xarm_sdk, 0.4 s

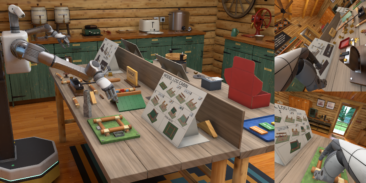R 538 -836 126, 37 -16 -92, -1 -99 16, 20, tips 14 25 134, 17 76 135, 7 47 80, -11 43 71. L 503 565 199, 41 -8 -91, -63 69 -34, 21, tips 14 -25 134, 16 -77 135, 6 -47 81, -11 -44 71. Base. Camera 34 -2398 729, 36 88 -32, 93 -38 0
right.set_servo_cartesian([537.8, -835.7, 125.5, 169.9, -21.4, 3.0])
right.set_gripper_position(164)
right.move_thumb(14.5, 25.4, 133.6)
right.move_index(16.6, 76.0, 135.1)
right.move_middle(7.1, 47.2, 80.0)
right.move_ring(-10.7, 43.3, 71.0)
left.set_servo_cartesian([502.7, 565.1, 198.8, -159.4, 13.4, -132.6])
left.set_gripper_position(168)
left.move_thumb(14.4, -24.9, 134.1)
left.move_index(16.4, -76.5, 135.2)
left.move_middle(6.5, -46.7, 80.5)
left.move_ring(-10.8, -43.6, 71.3)
base.move(0.0, 0.0, 0.0)

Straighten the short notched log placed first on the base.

right.set_servo_cartesian([536.2, -840.4, 121.7, 170.2, -21.5, 2.9])
right.set_gripper_position(161)
right.move_thumb(15.1, 25.3, 133.7)
right.move_index(16.6, 75.0, 135.1)
right.move_middle(7.0, 46.5, 79.4)
right.move_ring(-10.8, 43.3, 71.1)
left.set_servo_cartesian([501.2, 560.1, 202.3, -159.6, 13.8, -132.6])
left.set_gripper_position(172)
left.move_thumb(14.4, -24.6, 134.3)
left.move_index(16.1, -76.6, 135.2)
left.move_middle(6.4, -47.2, 80.3)
left.move_ring(-11.0, -43.3, 71.2)
base.move(-30.3, -92.4, 0.0)
